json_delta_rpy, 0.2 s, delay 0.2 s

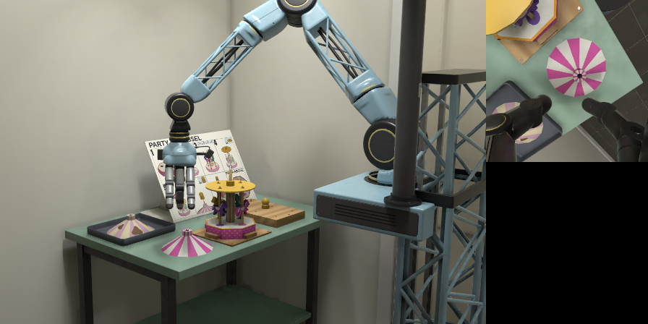R 614 277 145, -2 3 -100, -71 70 3, 43, tips 0 -34 176, 30 122 160, 0 32 178, -30 124 157. Camera -665 1568 618, 61 -76 -19, -78 -63 1

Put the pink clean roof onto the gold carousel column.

{"arm": {"position": {"x": -3.9, "y": 0.1, "z": -9.7}}}
